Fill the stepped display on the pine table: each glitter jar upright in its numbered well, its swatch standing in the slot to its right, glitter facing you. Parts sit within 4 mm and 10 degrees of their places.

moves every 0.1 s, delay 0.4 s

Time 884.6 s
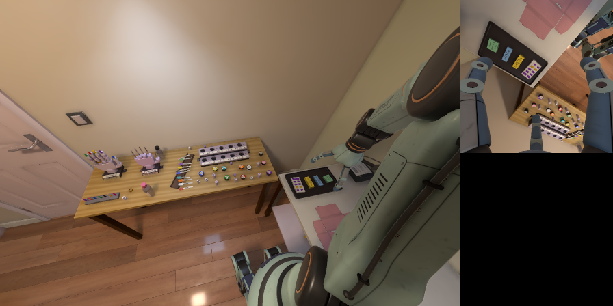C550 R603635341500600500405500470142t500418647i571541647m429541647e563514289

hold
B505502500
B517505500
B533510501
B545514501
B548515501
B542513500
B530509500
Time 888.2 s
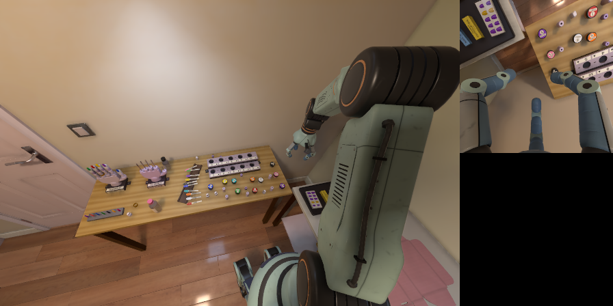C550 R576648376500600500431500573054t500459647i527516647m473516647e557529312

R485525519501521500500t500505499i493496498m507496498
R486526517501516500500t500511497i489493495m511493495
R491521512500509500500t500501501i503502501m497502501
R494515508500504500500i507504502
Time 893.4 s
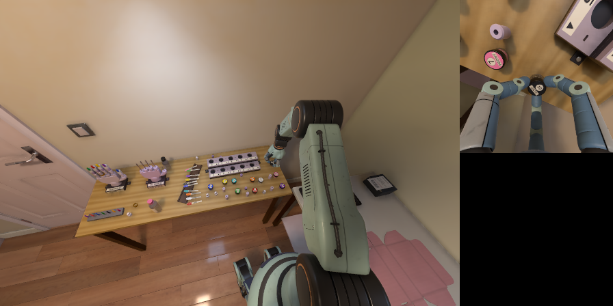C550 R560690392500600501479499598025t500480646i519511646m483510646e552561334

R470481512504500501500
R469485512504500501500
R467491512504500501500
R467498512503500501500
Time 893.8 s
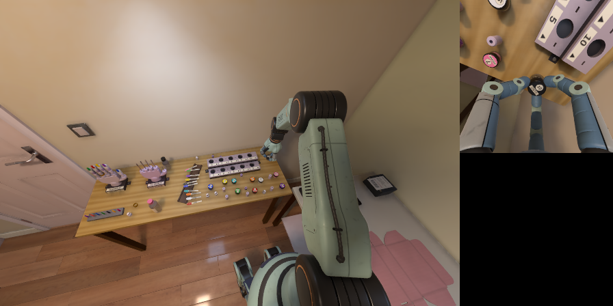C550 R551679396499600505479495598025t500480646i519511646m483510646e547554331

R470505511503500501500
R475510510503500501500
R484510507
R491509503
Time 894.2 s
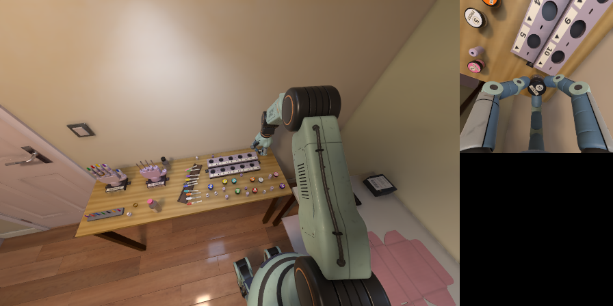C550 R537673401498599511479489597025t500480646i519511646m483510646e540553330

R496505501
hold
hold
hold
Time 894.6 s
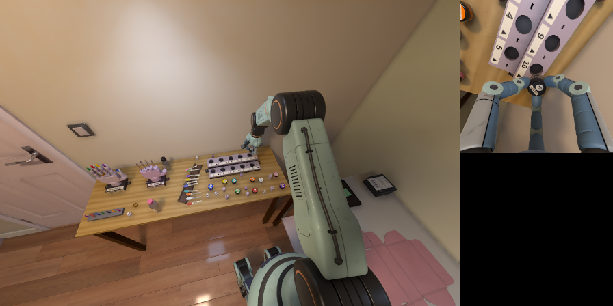C550 R528677404497599513480486597025t500480646i519511646m483510646e536557332

R500507500
R499514500
R499514499
R500509499
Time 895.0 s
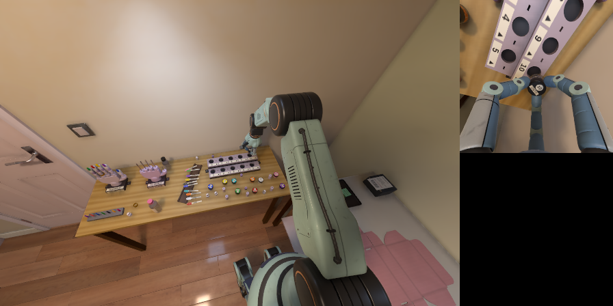C550 R527678405497599514480486597025t500480646i519511646m483510646e536558332

R501506498
R501504498
R500503498499500500500
R500504499498500499500
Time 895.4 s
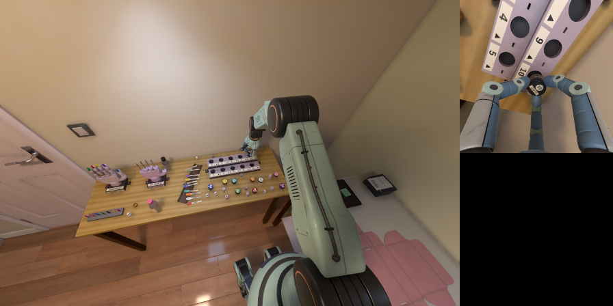C550 R527682404497599514480486597025t500480646i519511646m483510646e536560333

R499504502495500499500
R499504503492500498500
R500503503492500498500
R500502502494500499500
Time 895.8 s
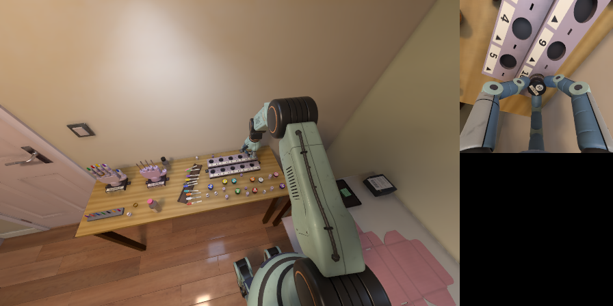C550 R527685404497599512479488597025t500480646i519511646m483510646e536562334

R500501501m509493496
R500501501499500500500
R500500500
hold
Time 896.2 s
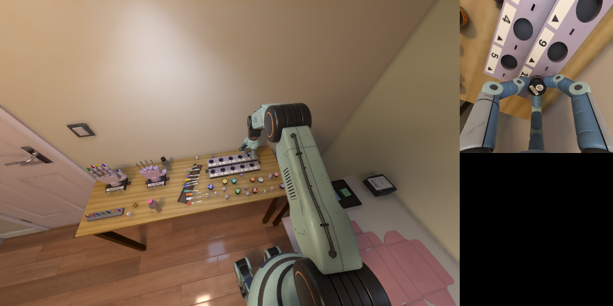C550 R527686404500600501479499598025t500480646i519511646m483510646e535569336

hold
hold
Rt500504499i495497498m505497498
Rt500501500i499500500m501500500
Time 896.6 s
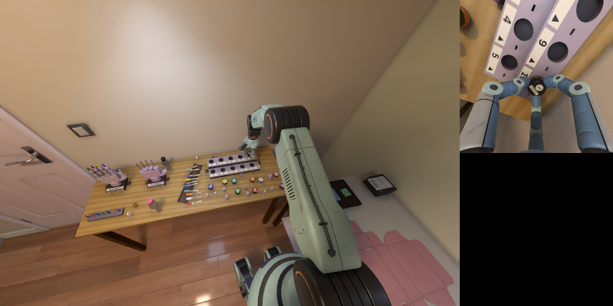C550 R527686405500600500479499598025t500480646i518511646m483510647e535570336

Rt500498500i502501500m498501500
Rt500496500i504502500m496502500
hold
Ri502501500m497502500
Rt500498500
hold
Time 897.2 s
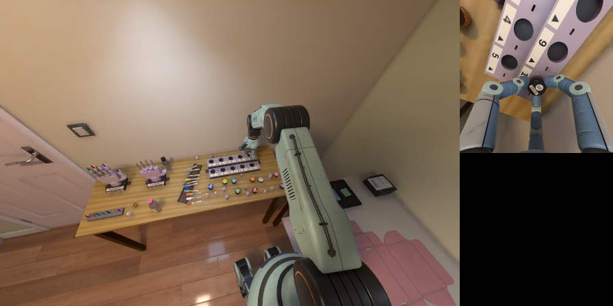C550 R527686405500600500479499598029t500478647i520512647m481511647e535570336

R500498500
R500494500
R500488496500499500500t500496500i503502500m497502500
R501482491500497500500
R501479485500492500500
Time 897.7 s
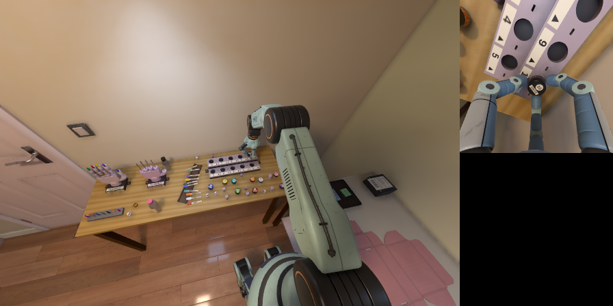C550 R527686405500600500479499598035t500475647i522513646m478513647e535570336

R501481477499485500500
R501485472499478499500
R502490470500474499500
R502494470500472500500
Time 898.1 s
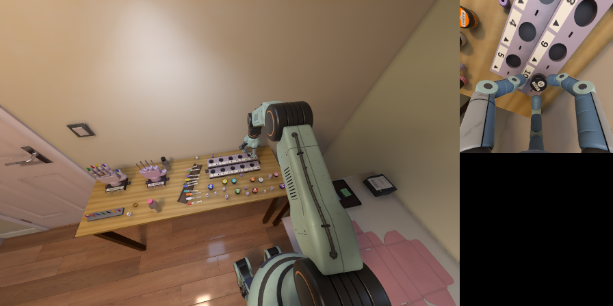C550 R527680402499600501476499597041t500471647i524514646m475514647e536561333

R501496469499471500500
R501498468499471500500
R502500469499471500500
R502501469500471500500
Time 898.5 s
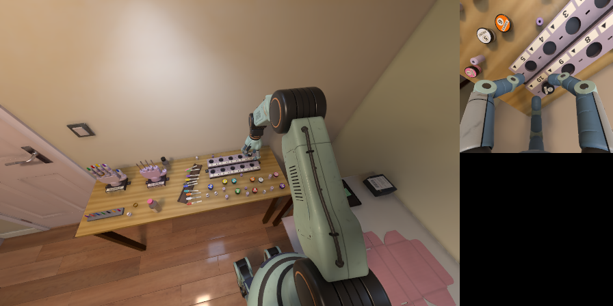C550 R528675392500600501449499586043t500470647i525515646m475515647e535552329

R501502469500471500500
R501503469499471499500
R502505469499471499500
R502506469500471500500
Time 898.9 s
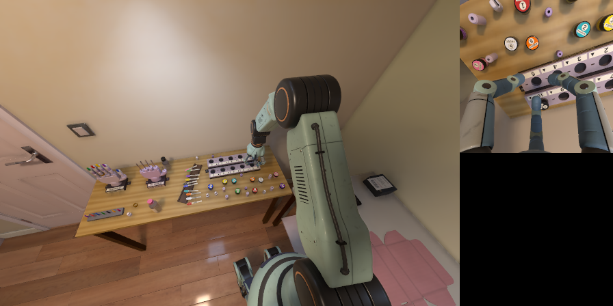C550 R529674376499600501415499552043t500470647i525515646m475515647e536542322

R501508469500471500500
R501511472499474500500
R501515473499478500500
R501515478500485500500
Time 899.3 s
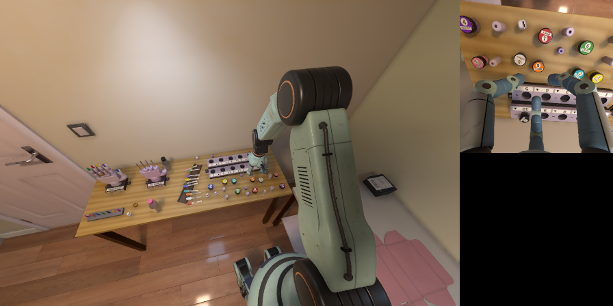C550 R530675363500600500401500511043t500470647i525515646m475515647e535537318

R501511486500492500500
R501507493
hold
R500501499
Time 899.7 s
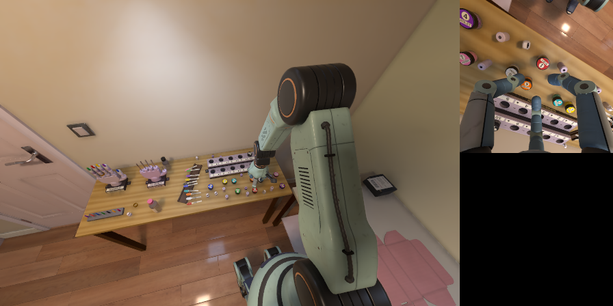C550 R530681351500600500403500475043t500470647i525515646m475515647e535537319

hold
hold
R500504500
R500508500
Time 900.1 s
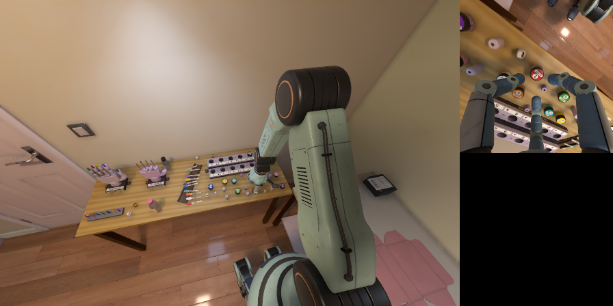C550 R530683348500600500404500471043t500470647i525515646m475515647e534538319

R501514499
R501518499
R500518499
R500516500
R500512500
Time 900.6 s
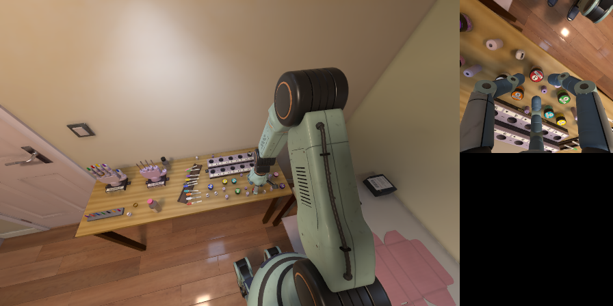C550 R530686348500600500404500471043t500470647i525515646m475515647e534541321

R500508500
hold
hold
Rt500506500i496497500m505497500
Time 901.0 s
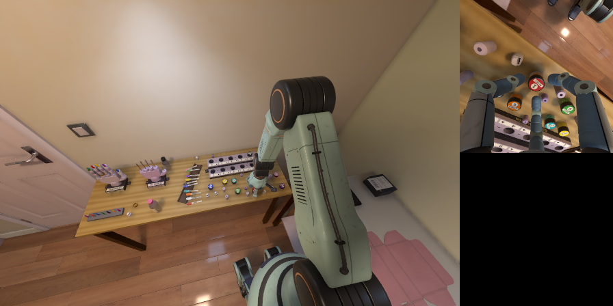C550 R531693347500600500404500471043t500470647i525515646m475515647e534547325

hold
Rt500506500m505497500
Rt500506500i496498500m505497500
Rt500506500i496498500m505497500
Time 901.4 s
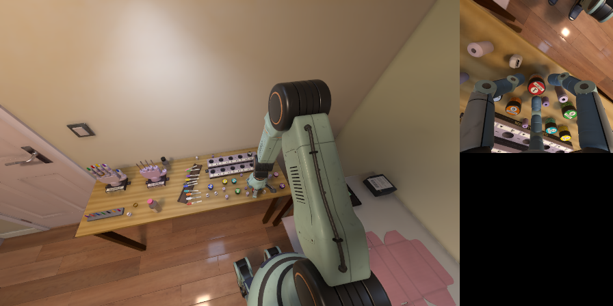C550 R531694347500600500404500471041t500472647i525515646m475514647e533547326

Rt500506500i496498500m505497500
Rt500501499i496497500m501499499
Rt500504498i497498498m505497497
Rt500507496i493496496m509494495
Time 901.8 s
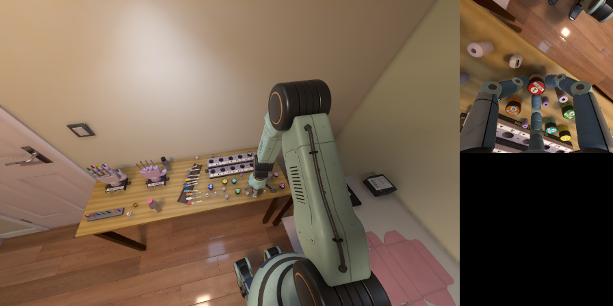C550 R531694347500600500404500471028t500479647i520511647m481511647e533547326

Rt500509496i491495495m512493494
Rt500507497i493496497m509495496
hold
hold
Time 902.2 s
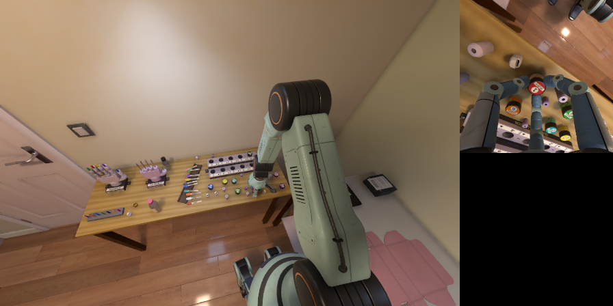C550 R531694347500600500404500471025t500480647i519511646m482510647e533547326

R500496501m509494496
R499490502
R495483506500502500500
R490477511500505500500
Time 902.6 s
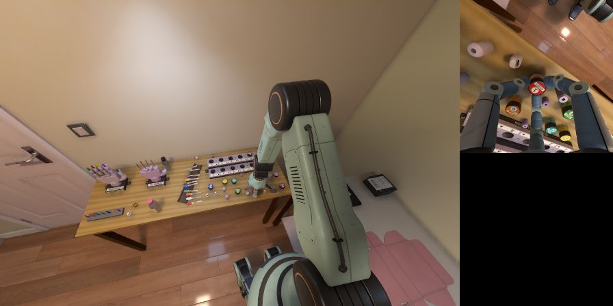C550 R531694347500600500404500471025t500481646i519511646m482511647e533547326

R484477515501512501500
R479482517501518502500
R475485518501522502500
R472489517501524502500i492496496
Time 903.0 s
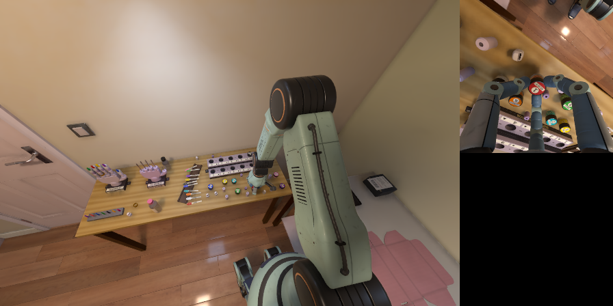C550 R528687350500600500403500475025t500481646i519511646m482510647e533542322

R471491515501526502500t500508497i491495496m510493495
R470493514501526502500t500509497i490495496m511492495
R469493514502526503500i489494495m512492494
R469494512502525503500t500509496
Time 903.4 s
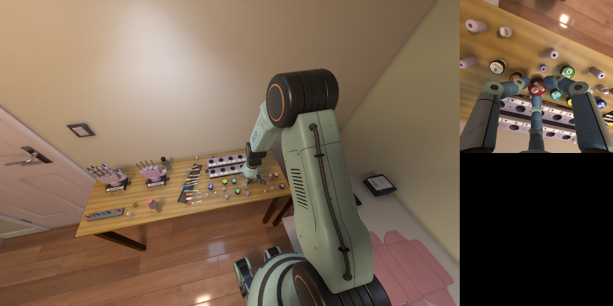C550 R518681357498600502400497505025t500481646i519511646m482510647e529540319

R469494512501525503500
R468495513501526503500
R469496513501526502500
R469496513502526502500
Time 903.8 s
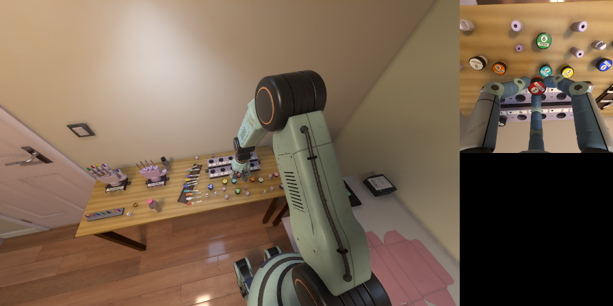C550 R505678363496600506410494542024t500481647i518511646m482510647e523540318

R469497513502526503500
R469501514502525503500
R470505514501525502500
R471509513501525502500
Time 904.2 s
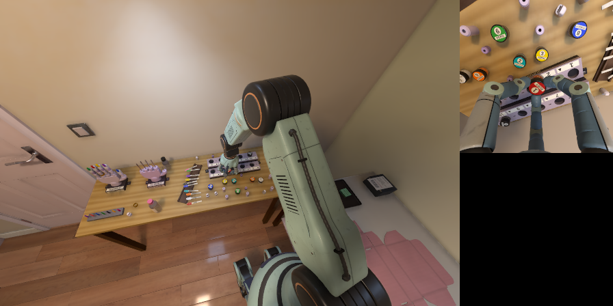C550 R491676368496600509433491573024t500481646i518511646m482510647e517543317

R474514511501520502500
R477518509501515502500
R483517506501509501500t500508497i491495496m510494495
R491513503t500507498i493495497m509495496
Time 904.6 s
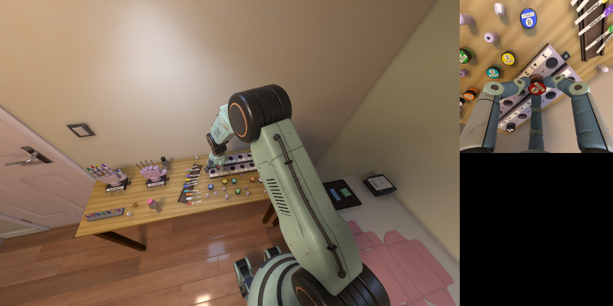C550 R478678374497599512465488593024t500481646i518511646m482510647e510549319

R496507501501501501500t500506498
hold
R500500500t500507497i493496497
hold
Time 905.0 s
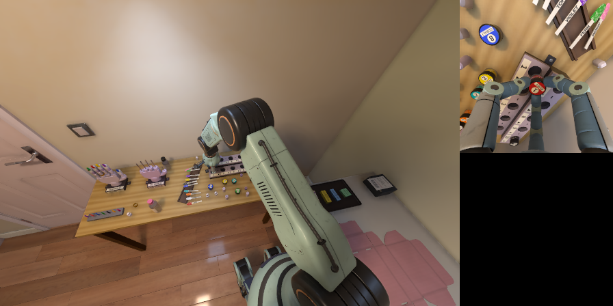C550 R470684377498599513479487597025t500481647i518511646m482510647e505557321

hold
R501503500
R502507499
R501508498
R501507498
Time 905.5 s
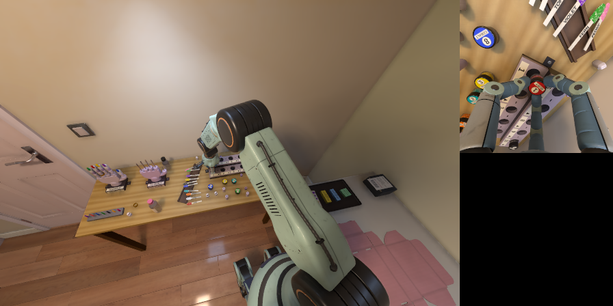C550 R470685377497599514480486597025t500481647i519510646m483510647e505558321

R500506498
R500504499
R500503499499499499500
R500503500497499499500
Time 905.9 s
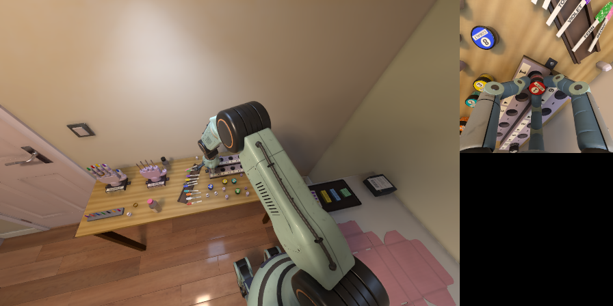C550 R470688376497599514479486597025t500481647i519510646m483510647e504559322

R500504501494500499500
R500504503492500499500i492496497m508494497
R500504503492500498500
R500503502494500499500
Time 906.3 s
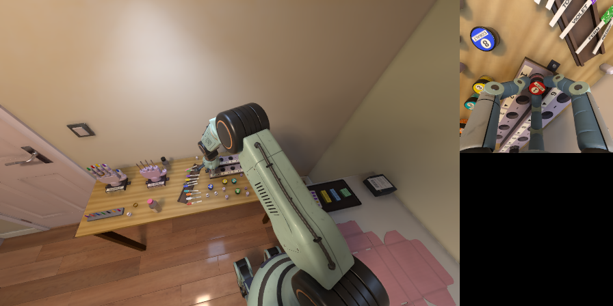C550 R470690376498599512479488597025t500481647i519510646m483510647e504561322

R499501501497500499500
hold
hold
hold
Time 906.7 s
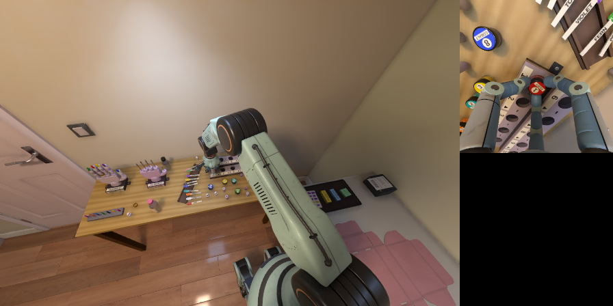C550 R470691377500600502479498598025t500481647i518511646m482510647e504565324

Rt500503498i496498498m505497498
Rt500501500i499500500m501500500
Rt500498500i502501500m498501500
Rt500496500i504502500m496502500
Rt500494500i505503500m495503500
Rt500495500i504502500m496503499
Rt500498500i501500500m497503499
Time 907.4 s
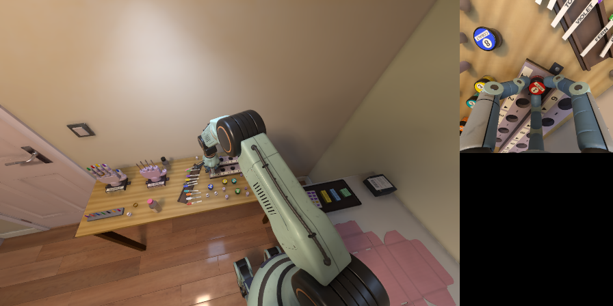C550 R470691377500600501479500598026t500480647i519511646m481510648e504567325

Ri499499500m497503499
R500498501m498503500
R501494501
R504487499499501501500t500497499i503501500m495505500
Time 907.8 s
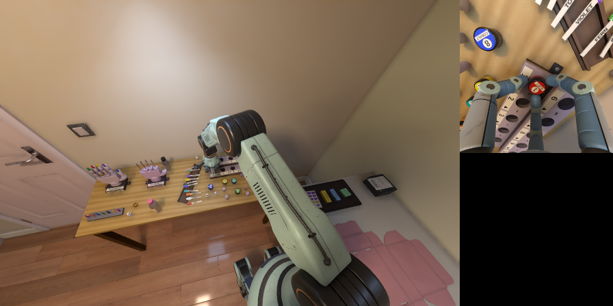C550 R470691377500600501479499598036t500474647i523514646m478512646e504567325

R509479495499503500500m496504500
R518473491500506500500t500497500m499501501
R529474486500509500500i501501500
R538480482500512500500m501498500
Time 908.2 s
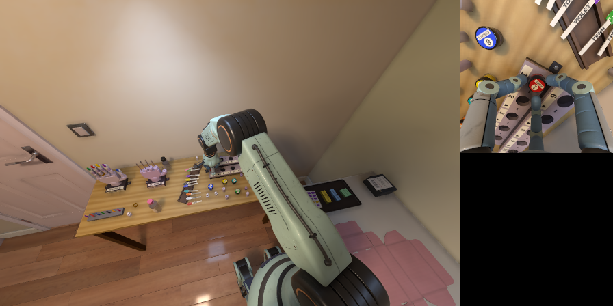C550 R471688377500600500479500598038t500474647i523513646m476514646e505565324

R543491479499514500500
R544501479499515500500m501499500
R540510481500513499500
R531514485500510499500
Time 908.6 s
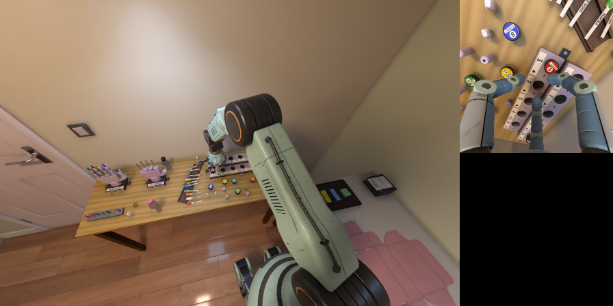C550 R482678371499600501492499600043t500471647i525514646m474516647e511551320

R519514490499506500500
R509509495
R503504499
hold
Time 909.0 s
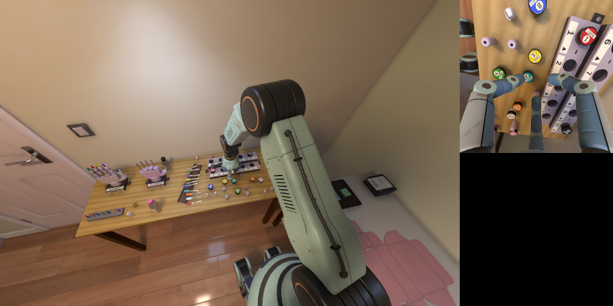C550 R499681363500600501511499599042t500471647i525514646m475515647e519545320

R500500500
hold
R500502500
R500506499
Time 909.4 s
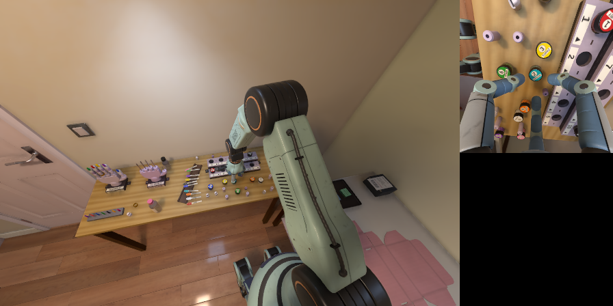C550 R502683362500600500513500599042t500471647i525514646m475515647e520546321

R500511499
R499516499
R499518499
R500517499
R500513499
